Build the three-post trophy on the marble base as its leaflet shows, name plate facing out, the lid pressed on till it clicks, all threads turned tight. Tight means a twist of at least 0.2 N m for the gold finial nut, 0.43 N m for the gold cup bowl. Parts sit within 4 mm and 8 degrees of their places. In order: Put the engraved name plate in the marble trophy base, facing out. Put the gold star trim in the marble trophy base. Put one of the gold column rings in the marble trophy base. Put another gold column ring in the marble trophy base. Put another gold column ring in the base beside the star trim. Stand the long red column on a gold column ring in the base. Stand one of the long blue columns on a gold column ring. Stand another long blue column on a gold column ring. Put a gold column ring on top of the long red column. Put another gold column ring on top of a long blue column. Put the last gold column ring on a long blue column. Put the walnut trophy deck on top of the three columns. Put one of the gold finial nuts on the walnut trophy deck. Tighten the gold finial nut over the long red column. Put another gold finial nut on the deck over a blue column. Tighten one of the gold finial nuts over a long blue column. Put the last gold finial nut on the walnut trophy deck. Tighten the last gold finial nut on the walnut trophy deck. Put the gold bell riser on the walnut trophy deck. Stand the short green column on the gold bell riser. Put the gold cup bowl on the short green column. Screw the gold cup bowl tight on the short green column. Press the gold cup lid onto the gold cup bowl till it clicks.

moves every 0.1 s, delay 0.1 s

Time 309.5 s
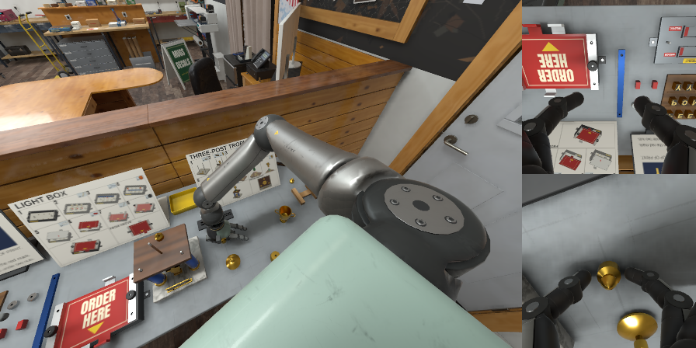C549 R459691325500600500598500519035t500471644i523602629m500524646r477602629e509571350 L331631242500600500406500466055t500537644i523398629m500464647r477397629e368538181

Rt500504500m500496500
Rt500504500m500496500
Rm500496500
Rt500504500m500496500
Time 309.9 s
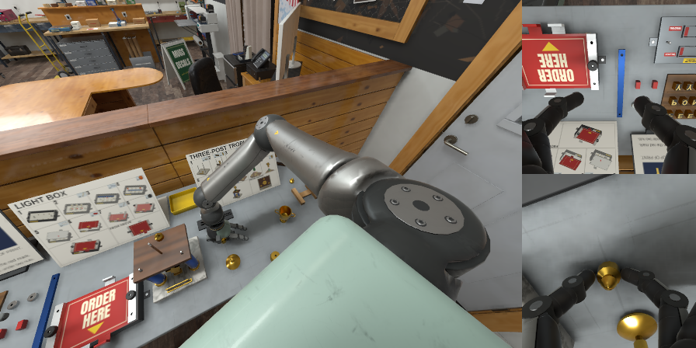C549 R459691325500600500598500519027t500476644i523602629m500520646r477602629e509570350 L331631242500600500406500466055t500537644i523398629m500464647r477397629e368538181

Rm500501500
Ri500499501m500495498r500499501
Rt500506498i500496503m500488496r500496503
Rt500508497i500494505m500483494r500494505
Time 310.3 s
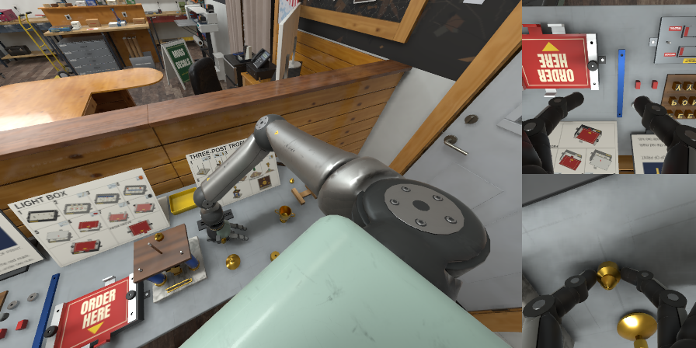C549 R459691325500600500598500519024t500478645i523602629m500520647r477602629e509570350 L331631242500600500406500466055t500537645i523398629m500464647r477397629e368538181

Rt500509497i500494505r500494505
Rt500510497i500494505r500494505
R502497500i500493505r500494505
R501486500i500493504r500493505
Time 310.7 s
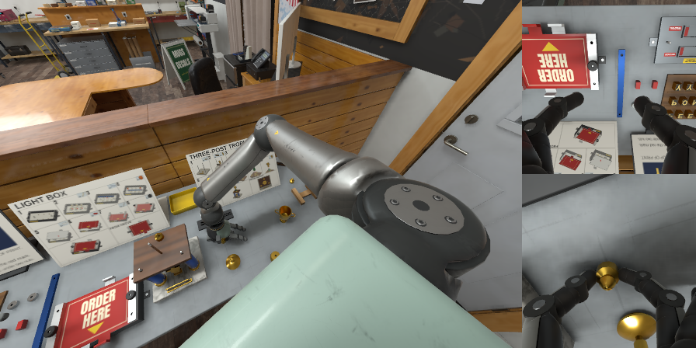C549 R459691325500600500598500519021t500478644i523595635m500517646r477595635e509570350 L331631242500600500406500466055t500537645i523398629m500464647r477397629e368538181

R501472499i500493504m500485495r500493504
R500457495i500493504r500493504
R498445491i500494504r500493504
R496443484i500494503r500493504
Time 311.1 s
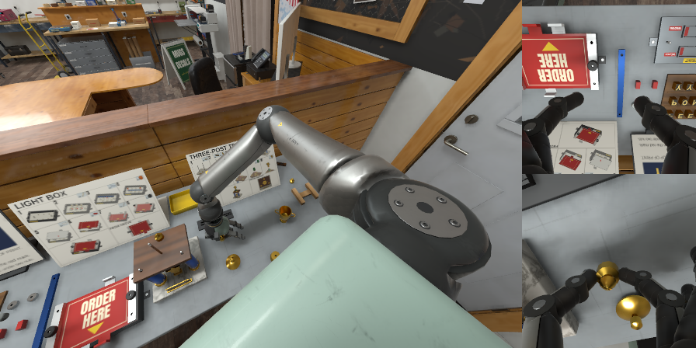C549 R458679324499600500598501519021t500478644i523588640m500517646r477588640e511563352 L331631242500600500406500466055t500537645i523398629m500464647r477397629e368538181

R493442478i500494503r500493504e491465498 Le499500505
R490447472i500494503r500494503e484468493
R485451467e477472488
R480455463499501499500
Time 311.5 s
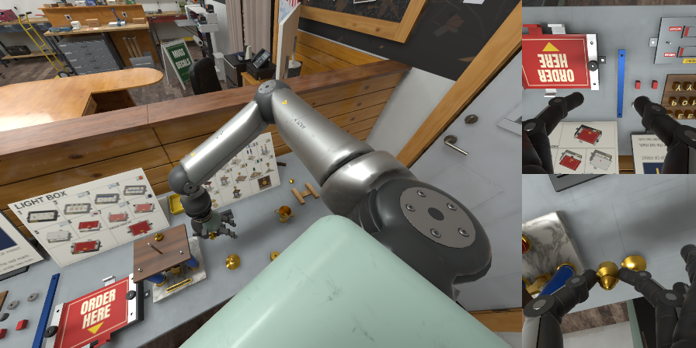C549 R454652313499600500598501519021t500478644i523580644m500517646r477579645e505545350 L331631242500600500406500466055t500537644i523398629m500464647r477397629e367538181

R475460461e466472477
R469467459500501500500e460471469
R463475460500502500500e459479465
R455484464500502500500
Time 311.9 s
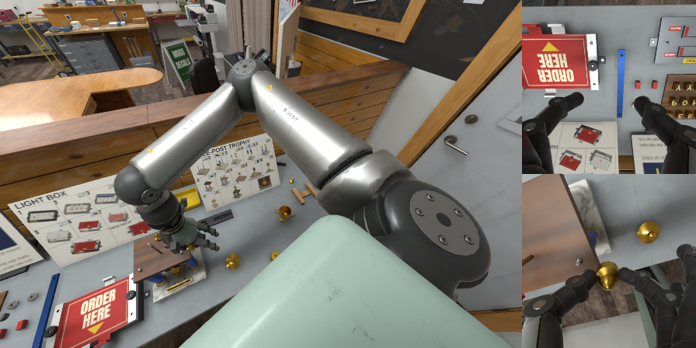C549 R443638298500600500598500518021t500478644i523578645m500517646r477578645e493536342 L331631242500600500406500466055t500537644i523398629m500464647r477397629e368538181

R450493469500502500500
R448504478499502500500
R450511487499502501500
R460512495
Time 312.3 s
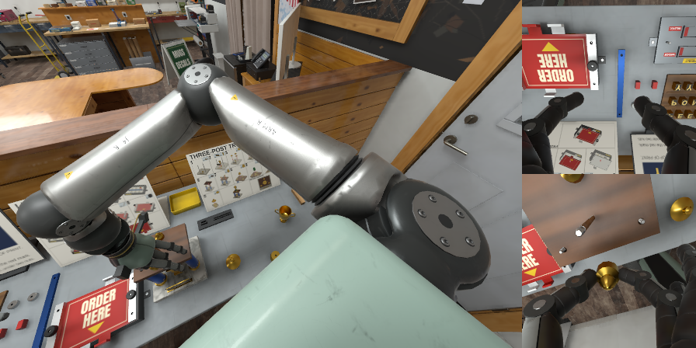C549 R419635285501600500599499514021t500478644i523578645m500517646r477578645e473537321 L331631242500600500406500466055t500537645i523398629m500464647r477397629e368538182

R474510500
R489506502
hold
R502499501
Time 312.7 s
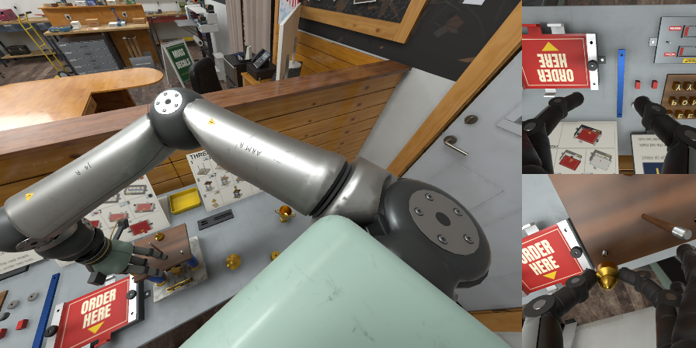C549 R408639284500600500599500513021t500478644i523578645m500517646r477578645e470540316 L331631242500600500406500466055t500537644i523398629m500464647r477397629e368538182

hold
R501500500
R499502504
R498503507500500499500
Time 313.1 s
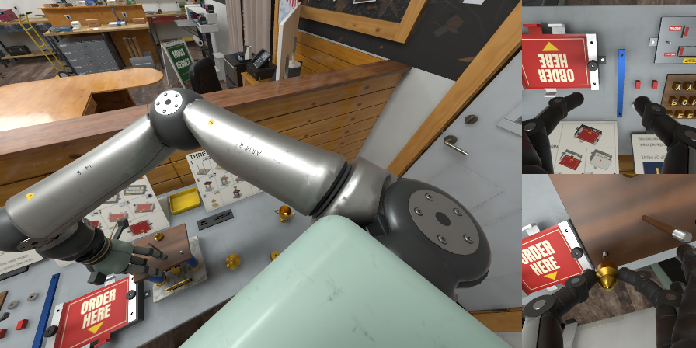C549 R408639285500600500599500514021t500478644i523578645m500517646r477578645e469540316 L331631242500600500406500466055t500537645i523398629m500464647r477397629e368538182

R499505506
R500507503
R501505501500500500500
hold
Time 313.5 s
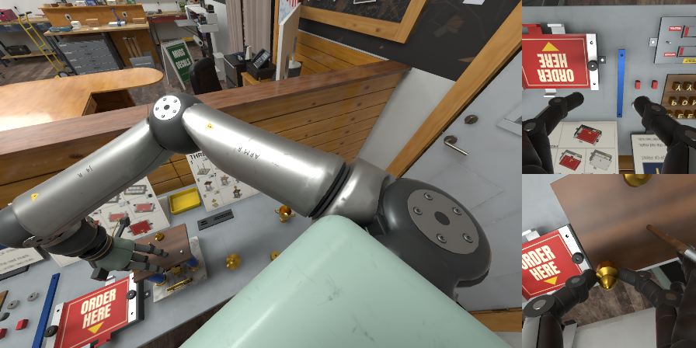C549 R407642287501600500599499513021t500478644i523578645m500517646r477578645e469542315 L331631242500600500406500466055t500537644i523398629m500464647r477397629e368538182

hold
hold
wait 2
R503500500499500501500
R503502500
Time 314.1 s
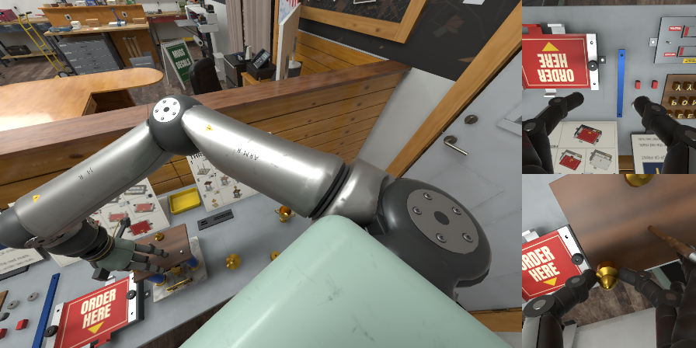C549 R407642287501600500599499513021t500478644i523578645m500517646r477578645e468542315 L331631242500600500406500466055t500537644i523398629m500464647r477397629e368538182

R502503500
R501503500
R502503499
R502504499
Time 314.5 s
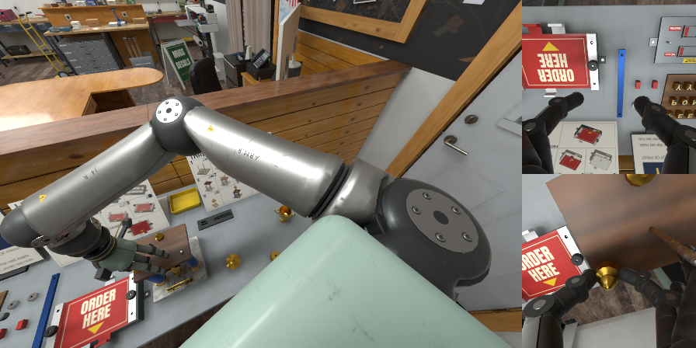C549 R407644287500600499599500513021t500478644i523578645m500517646r477578645e469543316 L331631242500600500406500466055t500537644i523398629m500464647r477397629e368538182

R502504500
R502504500
R502503500
R502499500
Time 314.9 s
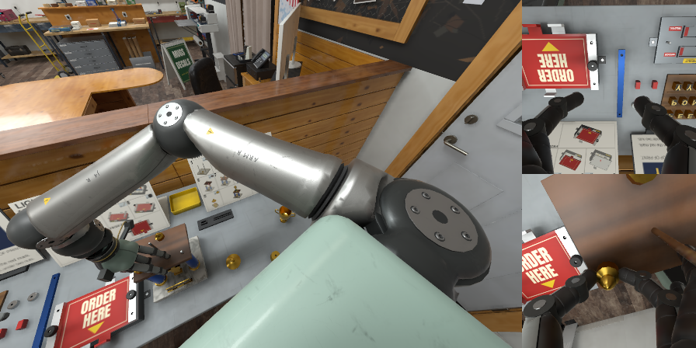C549 R407646287500600499599500513021t500478644i523578645m500517646r477578645e468545316 L331631242500600500406500466055t500537644i523398629m500464647r477397629e368538182

hold
hold
hold
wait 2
R502499500500504500500
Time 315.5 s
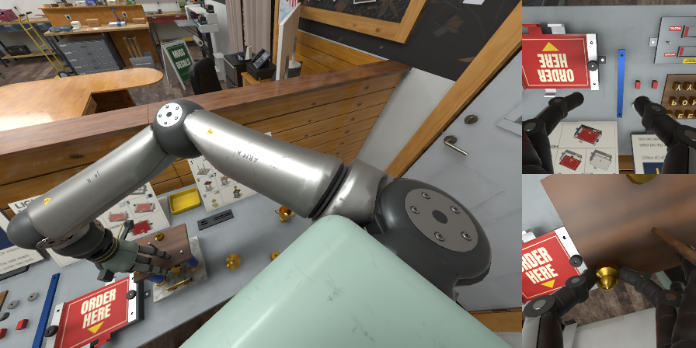C549 R407646287500600499599500513021t500478644i523578645m500517646r477578645e468544316 L331631242500600500406500466055t500537644i523398629m500464647r477397629e368538182

R502499500500524500500
R502499500500545500500
R502499499500554499500
R502500499500556499500e499510500
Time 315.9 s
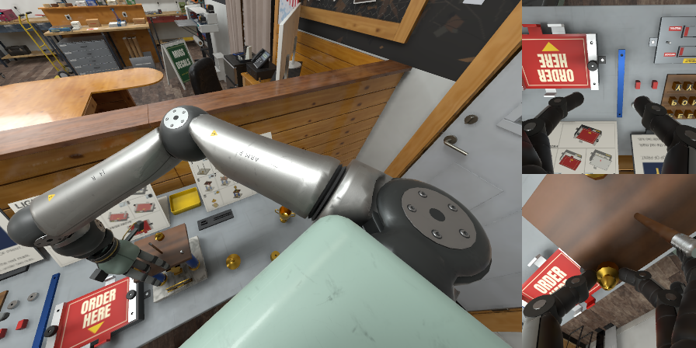C549 R407646287500600498591499458021t500478644i523578645m500517646r477578645e469550318 L331631242500600500406500466055t500537644i523398629m500464647r477397629e368538182

R502500499501556500500e499501498 Le499502503
R502499498501555500500e498500498
R502499498500555499500e497499497
R502499498500557499500e497497495 Le499499505
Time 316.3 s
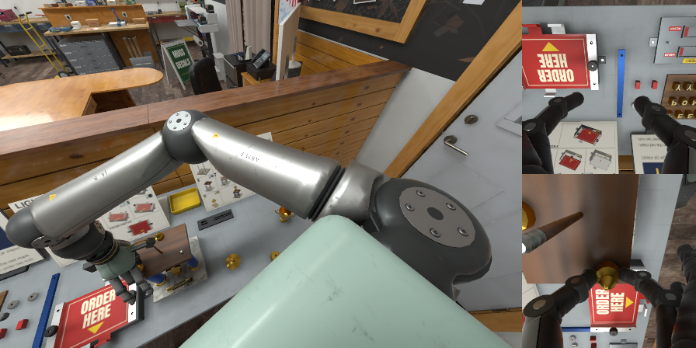C549 R407646286499600500528500404021t500478645i523578645m500517646r477578645e469550317 L331631242500600500406500466055t500537644i523398629m500464647r477397629e368538182

R502500498500555500500e498498495
R502499498500555500500e498500496
R501499499500556500500e497499496
R501500499500556500500e498503495
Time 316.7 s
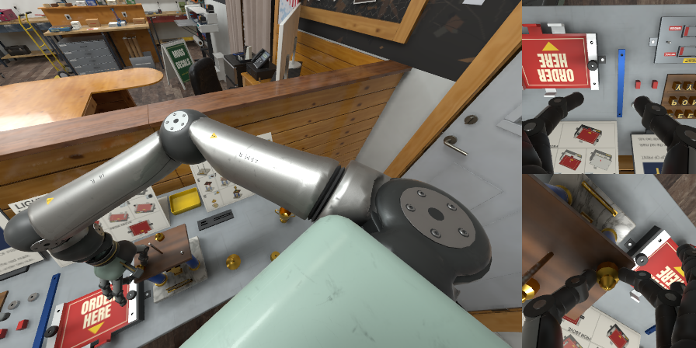C549 R407647286499600501446500416021t500478645i523578645m500517646r477578645e469549316 L331631242500600500406500466055t500537644i523398629m500464647r477397629e368538181

R501500499500556500500e497503494 Le499503503
R501499499500557499500e496500494
R501500499500556500500e497501494 Le499502504
R501499499500556500500e497501495 Le500497505
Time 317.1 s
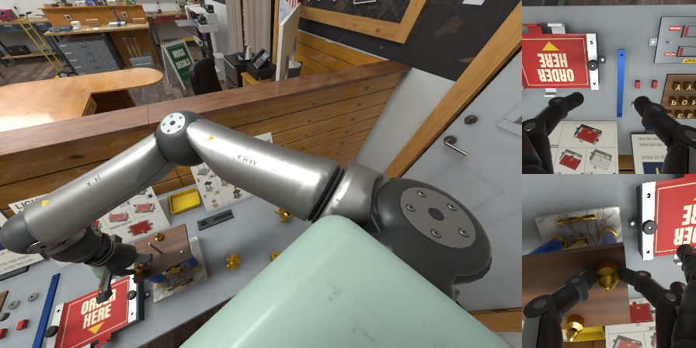C549 R406646286500600502401500486021t500478645i523578645m500517646r477578645e468549315 L331631242500600500406500466055t500537644i523398629m500464647r477397629e368539181

R501499499500555500500
R501499499500551500500e499512498
R501499499500532500500
R501499499500512500500
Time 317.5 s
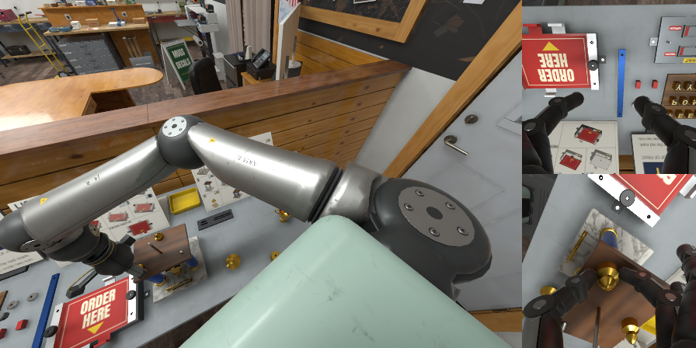C549 R406646286501600502413500550021t500478645i523578645m500517646r477578645e468551315 L331630242500600500406500466055t500537644i523398629m500464647r477397629e368537181

hold
hold
R501499499500494500500t500508497m500489496
R501500498499486500500t500503499m500496499
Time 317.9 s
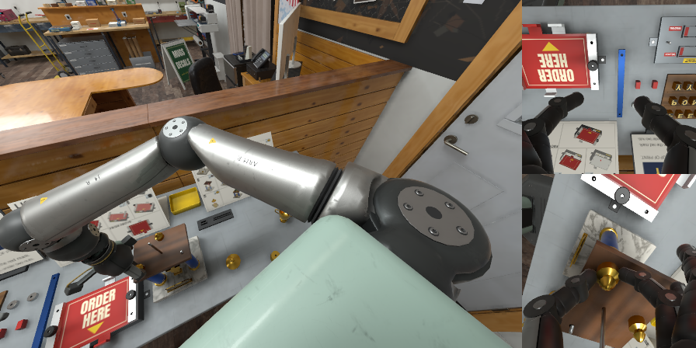C549 R406646287501600502414500551021t500478645i523578645m500517646r477578645e467551315 L331630242500600500406500466055t500537645i523398629m500464647r477397629e368538182

R501500498499470501500t500499500m500501500
R502500499499453501500e499487498
R502499501500446501500t500499500m500501500
R502499501500445501500t500499500
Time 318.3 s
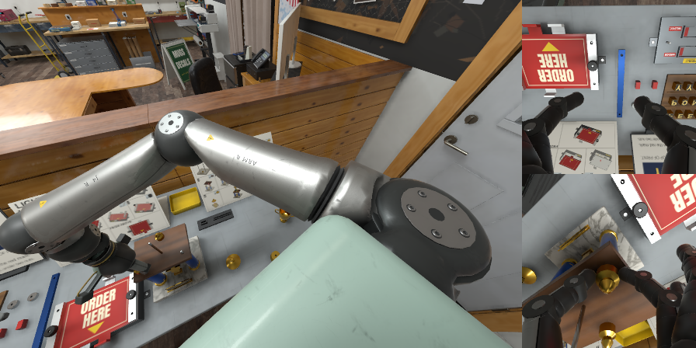C549 R406646286500600501400500492025t500476645i523578645m500518647r477578645e468547315 L331631242500600500406500466055t500537645i523398629m500464647r477397629e368538182

R502500501499444500500t500498500m500503500
R502500501499445500500t500498500e497484491
R502499500500444500500
R503499499500445500500i500509495m500503500r500509495e498496495
